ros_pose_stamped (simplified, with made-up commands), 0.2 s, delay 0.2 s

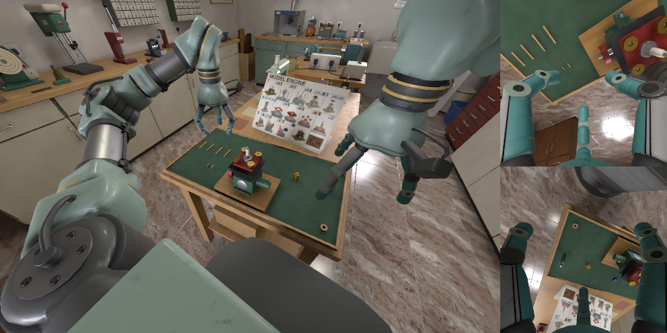R 383 -3 292, 0 0 -100, 0 100 0, 142, tips 0 -82 147, 71 41 147, -71 41 147. L 452 411 231, 0 0 -100, 8 -100 0, 69, tips 0 42 147, 37 -22 146, -36 -21 146. Base. Head 33 44. Camera 94 48 535, 60 39 -70, 55 -84 0
right_pose: {position: {x: 0.3831, y: -0.0030, z: 0.2922}, orientation: {x: -0.001, y: -1.000, z: 0.001, w: 0.002}}
right_gripper: {position: 0.1421}
right_thumb: {thumb_x: 0.0000, thumb_y: -0.0818, thumb_z: 0.1467}
right_index: {index_x: 0.0707, index_y: 0.0408, index_z: 0.1467}
right_middle: {middle_x: -0.0707, middle_y: 0.0408, middle_z: 0.1467}
left_pose: {position: {x: 0.4524, y: 0.4114, z: 0.2307}, orientation: {x: 0.999, y: 0.040, z: 0.002, w: 0.002}}
left_gripper: {position: 0.0686}
left_thumb: {thumb_x: 0.0000, thumb_y: 0.0423, thumb_z: 0.1469}
left_index: {index_x: 0.0368, index_y: -0.0215, index_z: 0.1465}
left_middle: {middle_x: -0.0362, middle_y: -0.0212, middle_z: 0.1465}
base: {forward: 0.0000, left: 0.0000, turn_left: 0.000}
head: {pan: 0.578, tilt: 0.773}

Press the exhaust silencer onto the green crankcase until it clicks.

right_pose: {position: {x: 0.3830, y: -0.0027, z: 0.2922}, orientation: {x: -0.001, y: -1.000, z: 0.000, w: 0.002}}
left_pose: {position: {x: 0.4523, y: 0.4117, z: 0.2306}, orientation: {x: 0.999, y: 0.040, z: 0.002, w: 0.002}}
left_gripper: {position: 0.0678}
left_index: {index_x: 0.0371, index_y: -0.0216, index_z: 0.1464}
left_middle: {middle_x: -0.0361, middle_y: -0.0210, middle_z: 0.1465}
base: {forward: 0.0000, left: -0.0019, turn_left: -0.019}
